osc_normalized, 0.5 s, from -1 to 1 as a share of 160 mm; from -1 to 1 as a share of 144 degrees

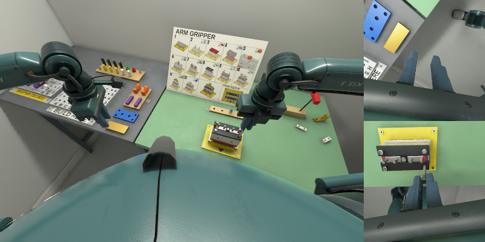R 336 -247 167, 1 0 -100, -22 -98 0, 8. L 399 211 182, 0 0 -100, -100 -1 0, 24. Base. Head -6 55. Camera 101 -8 563, 57 -6 -82, -11 -99 0

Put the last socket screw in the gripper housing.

[-0.014, 0.008, -0.061, 0.000, 0.000, 0.000, 0.99, 0.000, 0.000, 0.000, 0.000, 0.000, 0.000, 0.56, 0.000, 0.000, 0.000, 0.000, 0.000]
